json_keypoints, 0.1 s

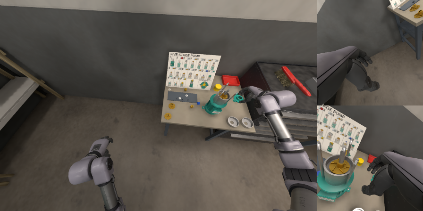R 534 -607 987, 15 9 -99, 90 -42 10, 46, tips 15 15 124, 23 76 126, 5 76 125, -11 40 66, -27 38 60. L 346 262 915, -1 5 -100, -100 2 1, 59, tips 15 -10 125, 24 -84 126, 5 -84 125, -14 -85 122, -36 -84 109. Base. Camera 225 -9 1574, 48 -7 -87, -14 -99 0
{"right": {"points": [516.0, -617.2, 1105.4, 503.6, -592.9, 983.9, 563.6, -620.6, 990.4], "thumb": [15.4, 14.8, 124.4], "index": [23.1, 76.3, 125.8], "middle": [5.0, 76.1, 125.4], "ring": [-11.3, 40.3, 66.1], "little": [-27.0, 37.7, 59.8]}, "left": {"points": [347.9, 255.2, 1034.5, 306.6, 262.6, 915.2, 386.1, 261.0, 914.1], "thumb": [15.2, -9.7, 124.7], "index": [23.9, -84.2, 125.8], "middle": [5.0, -84.1, 125.1], "ring": [-14.2, -84.9, 121.6], "little": [-35.9, -84.3, 109.4]}, "base": [0.0, 0.0, 0.000]}

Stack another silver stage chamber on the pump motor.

{"right": {"points": [480.6, -623.8, 1060.6, 483.1, -611.1, 938.8, 524.5, -635.7, 946.9], "thumb": [15.4, 24.8, 124.4], "index": [22.1, 67.7, 125.7], "middle": [5.0, 68.4, 125.4], "ring": [-11.4, 40.2, 65.8], "little": [-27.1, 37.6, 59.5]}, "left": {"points": [347.8, 255.3, 1034.4, 306.4, 262.8, 915.2, 386.1, 261.2, 914.1], "thumb": [15.3, -9.4, 124.7], "index": [23.6, -84.4, 125.8], "middle": [5.0, -84.2, 125.1], "ring": [-14.4, -84.6, 121.6], "little": [-35.5, -84.4, 109.4]}}
